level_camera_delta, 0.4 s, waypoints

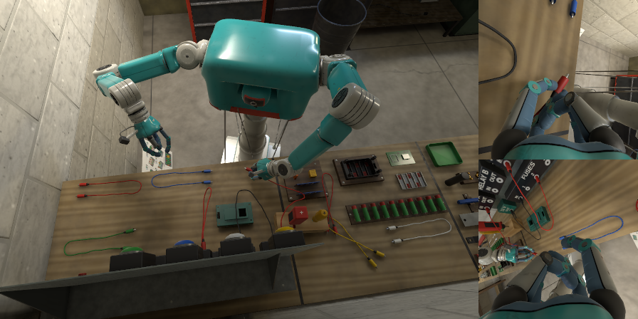R -254 751 374, 35 79 -50, -22 59 78, 0, tips 0 22 80, 15 0 123, 0 -7 98, -15 0 123. L 64 943 384, -55 79 26, -73 -61 31, 0, tips 0 -22 80, 11 0 123, 0 8 98, -10 0 123. Base. Camera 1860, 1 91 42, 100 -1 0

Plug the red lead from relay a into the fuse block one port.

R500500500500500499500t500501505i500500500m500490489r501500500 L466473484503467499500t500499505i484500491m500509489r516500491 B500500500
